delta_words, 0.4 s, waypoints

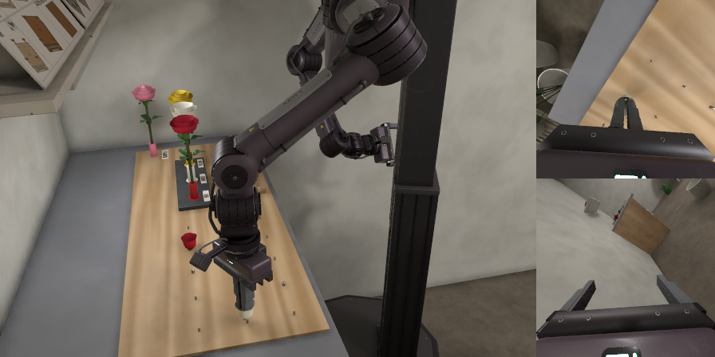R 430 668 1490, 91 18 37, 9 79 -60, 110. L -66 616 692, 0 100 0, -66 0 75, 5. Base. Camera 1552, -2 46 89, 100 4 0

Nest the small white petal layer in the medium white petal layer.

R right 0 tipaway 0 L left 16 up 41 away 55 tipaway 0 open 4 B500500500
